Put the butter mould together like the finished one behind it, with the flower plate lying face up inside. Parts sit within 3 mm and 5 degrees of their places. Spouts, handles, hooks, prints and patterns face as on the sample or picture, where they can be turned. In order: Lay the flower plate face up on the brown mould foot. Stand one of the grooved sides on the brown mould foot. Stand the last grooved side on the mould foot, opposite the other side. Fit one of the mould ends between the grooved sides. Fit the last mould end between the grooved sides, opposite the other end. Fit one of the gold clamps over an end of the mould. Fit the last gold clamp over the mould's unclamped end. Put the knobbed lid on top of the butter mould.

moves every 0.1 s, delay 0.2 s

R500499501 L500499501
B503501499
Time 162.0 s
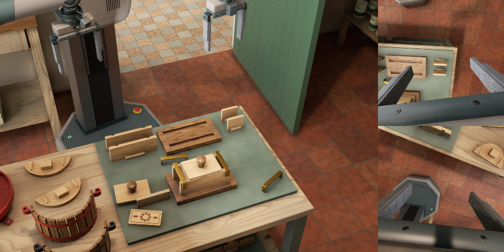C544 R408750581500600500416500446128e326696564 L530744607500600500584500554128e549689689

B509504496
B519507491
B529511486
B537514483
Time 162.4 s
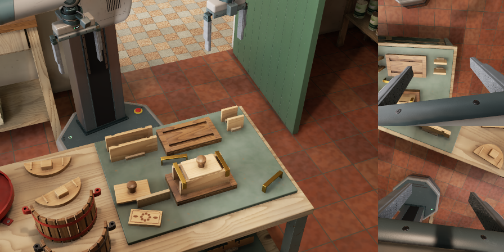C544 R409749580500600500416500446128e327696563 L531743605500600500584500554128e550689688

B544517480
B549519477
B553520475
B554520475
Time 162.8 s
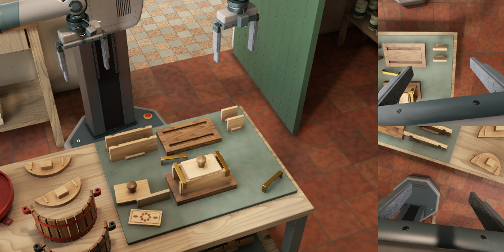C544 R416750568500600500413500451128e332696558 L540744587500600500587500549128e561689671

B554520475
B552520476
B548518477
B542516480
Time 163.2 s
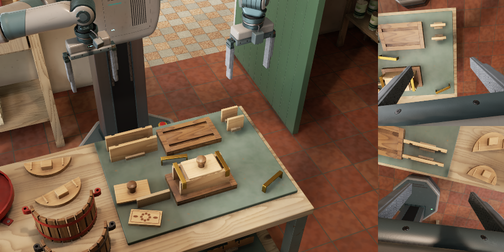C544 R425750553500600500410500457128e340696548 L549744562500600500590500543128e576689645

B535513484
B527510488
B518507492
hold
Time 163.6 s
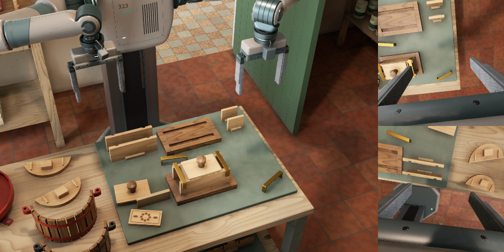C544 R431750541500600500407500462128e346696540 L556744543500600500593500538128e588689623

hold
hold
hold
L500501499
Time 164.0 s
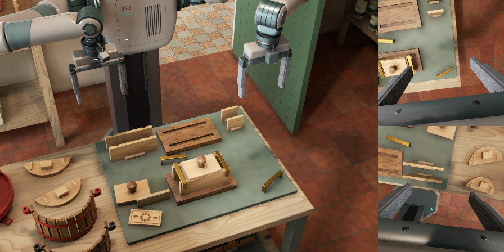C544 R431750539500600500407500463128e348696538 L556744540500600500593500537128e590689618

hold
hold
hold
hold
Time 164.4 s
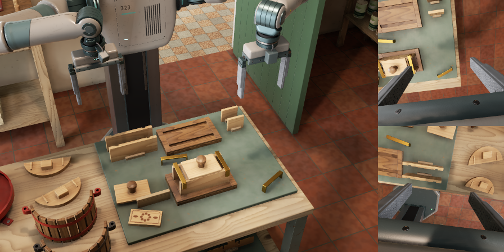C544 R431750538500600500407500463128e348696538 L556744540500600500593500537128e590689617

R502505497500501500489 L501503510500507500460
R505512490500502500500 L504508519500517500460
R511520480500504500500 L508514535500531500460
R515525472500505500500 L511517548500543500460
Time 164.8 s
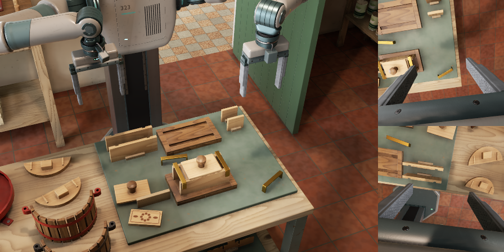C544 R432751538500600500407500464117e348696538 L556744542500600500594500533095e591689618

R519529464500507500500 L512519558500550500460e530520543
R522532458499508500500 L512521562500553500480e529521547
R524535453499509500500 L512521562500554500500e527521550
R524537451499509500500 L512521561501554500500e524523549
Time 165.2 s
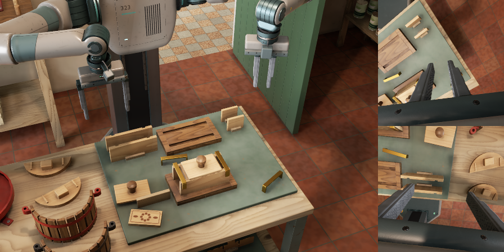C544 R437760528500600501405500470117e352701535 L560751557501600500599499484028e599695629

R525538451499509500500 L512520561501554500500e521523550
R524539451498509500500 L511519559501553500500e518523550
R525539451498509499500 L509516549501544500500e514519544
R524539451498509499500 L506513537501532500500
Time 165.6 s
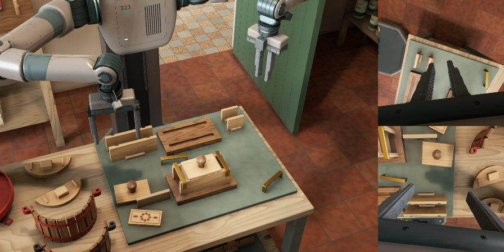C544 R446773511499600502402500481117e362707529 L564758578501600499569499427028e608702647

R524539451499509499500 L503508520501518500500
R524539450499509500500 L500503509
R524537451499510500500e545519492
R524535452498509500500 L499499501
